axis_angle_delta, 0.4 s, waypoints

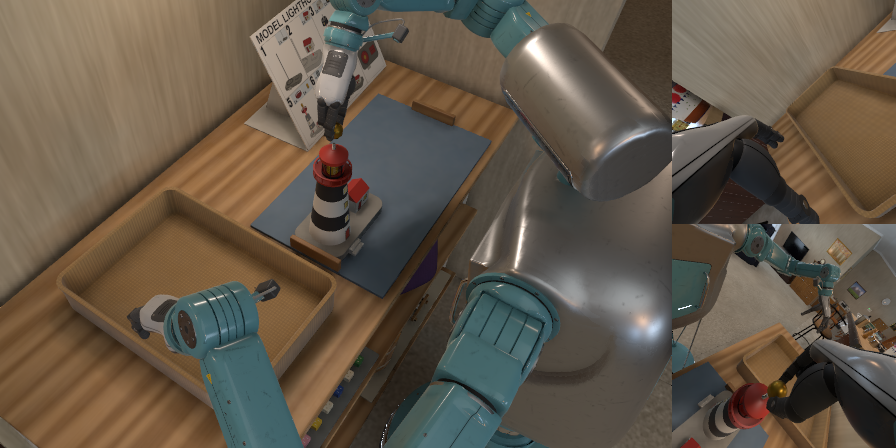R 481 -26 305, 0 -1 -100, -17 99 -1, 11, tips 16 29 124, 15 66 125, 6 44 63. L 443 423 247, 0 0 -100, -100 0 0, 96, tips 15 12 123, 21 -106 124, 4 -106 125. Base. Camera 85 646 975, 32 -56 -77, -84 -53 4

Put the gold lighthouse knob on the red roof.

right position: -0.1 0.3 -0.7; rotation: 0.90 -0.32 0.28 0.8; gripper: 0.0; thumb: 0.1 0.8 -0.2; index: 0.1 -0.7 -0.2; middle: 0.0 0.0 0.0
left position: 0.0 0.0 0.0
base: 0.0 0.0 0.0
